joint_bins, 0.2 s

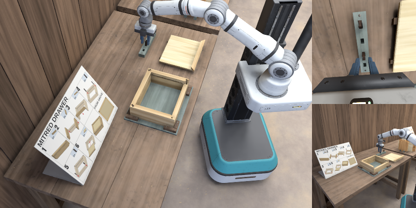R joints 120 59 52 0 69 85, -295 -627 59, 1 0 -100, 42 91 1, 25. Torso joints 440. Base. Camera 1033 -730 1303, -58 8 -81, 9 100 3

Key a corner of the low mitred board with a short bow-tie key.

128 129 127 128 129 128 0 128 128 128 128
